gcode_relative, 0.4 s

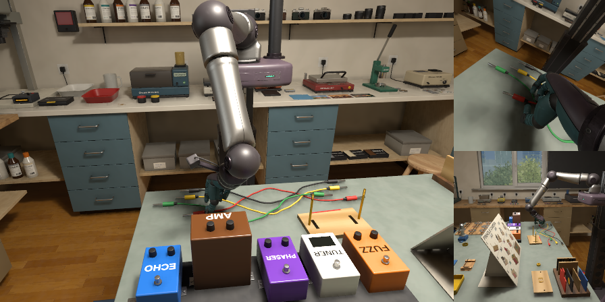R 461 -155 28, 1 -31 -95, -100 -4 0, 16, tips 17 25 106, 17 69 107, 6 43 74, -10 40 66, -22 39 60. Base. Camera 1133 -158 499, -91 8 -41, 10 100 -1

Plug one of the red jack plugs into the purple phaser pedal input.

G91 G1 X-5.9 Y-12.8 Z-23.7 A0.0 B0.0 C0.7 S15.9
